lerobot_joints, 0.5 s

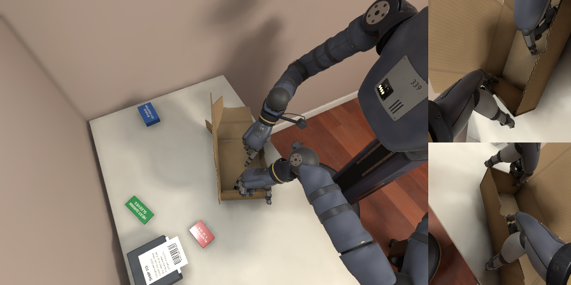R joints 26 22 -46 115 30 -83 11, 431 -26 16, -6 -6 -100, 70 71 -9, 74, tips 15 -12 123, 15 111 121, 6 44 74, -10 40 66, -21 39 60. L joints 66 44 -87 121 29 -80 46, 490 149 61, 12 37 -92, -88 47 7, 68, tips 15 12 123, 16 -98 126, 6 -45 80, -10 -40 66, -21 -39 60. Torso joints 730. Base. Camera 622 381 776, -4 -52 -85, -100 9 0
{"right_j1.pos": 25.6, "right_j2.pos": 21.6, "right_j3.pos": -46.4, "right_j4.pos": 115.4, "right_j5.pos": 30.4, "right_j6.pos": -83.1, "right_j7.pos": 10.9, "right_grip.pos": 78, "right_thumb_x.pos": 14.6, "right_thumb_y.pos": -12.0, "right_thumb_z.pos": 122.6, "right_index_x.pos": 15.0, "right_index_y.pos": 111.0, "right_index_z.pos": 121.5, "right_middle_x.pos": 6.0, "right_middle_y.pos": 43.8, "right_middle_z.pos": 74.4, "right_ring_x.pos": -9.6, "right_ring_y.pos": 40.4, "right_ring_z.pos": 66.4, "right_little_x.pos": -21.3, "right_little_y.pos": 39.0, "right_little_z.pos": 59.8, "left_j1.pos": 65.5, "left_j2.pos": 43.6, "left_j3.pos": -87.5, "left_j4.pos": 121.1, "left_j5.pos": 29.0, "left_j6.pos": -80.5, "left_j7.pos": 45.8, "left_grip.pos": 71, "left_thumb_x.pos": 15.4, "left_thumb_y.pos": 12.1, "left_thumb_z.pos": 123.0, "left_index_x.pos": 15.8, "left_index_y.pos": -97.7, "left_index_z.pos": 125.7, "left_middle_x.pos": 6.2, "left_middle_y.pos": -44.7, "left_middle_z.pos": 79.6, "left_ring_x.pos": -9.7, "left_ring_y.pos": -40.2, "left_ring_z.pos": 66.2, "left_little_x.pos": -21.5, "left_little_y.pos": -39.2, "left_little_z.pos": 59.7, "t1.pos": 730.3, "forward.pos": 0.0, "left.pos": 0.0, "turn_left.pos": 0.0}

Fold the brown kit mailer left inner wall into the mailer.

{"right_j1.pos": 25.9, "right_j2.pos": 21.8, "right_j3.pos": -46.9, "right_j4.pos": 113.1, "right_j5.pos": 30.9, "right_j6.pos": -84.6, "right_j7.pos": 10.5, "right_grip.pos": 62, "right_thumb_x.pos": 15.3, "right_thumb_y.pos": -12.8, "right_thumb_z.pos": 122.7, "right_index_x.pos": 15.4, "right_index_y.pos": 91.3, "right_index_z.pos": 127.1, "right_middle_x.pos": 6.0, "right_middle_y.pos": 43.9, "right_middle_z.pos": 73.8, "right_ring_x.pos": -9.7, "right_ring_y.pos": 40.4, "right_ring_z.pos": 65.6, "right_little_x.pos": -20.4, "right_little_y.pos": 39.0, "right_little_z.pos": 59.4, "left_j1.pos": 65.7, "left_j2.pos": 42.7, "left_j3.pos": -87.2, "left_j4.pos": 119.6, "left_j5.pos": 30.2, "left_j6.pos": -83.3, "left_j7.pos": 45.4, "left_grip.pos": 70, "left_thumb_x.pos": 15.0, "left_thumb_y.pos": 11.8, "left_thumb_z.pos": 122.9, "left_index_x.pos": 14.3, "left_index_y.pos": -92.8, "left_index_z.pos": 126.7, "left_middle_x.pos": 5.4, "left_middle_y.pos": -46.5, "left_middle_z.pos": 83.0, "left_ring_x.pos": -9.8, "left_ring_y.pos": -40.2, "left_ring_z.pos": 66.3, "left_little_x.pos": -21.3, "left_little_y.pos": -39.2, "left_little_z.pos": 59.8, "t1.pos": 729.6, "forward.pos": 0.0, "left.pos": 0.0, "turn_left.pos": 0.1}
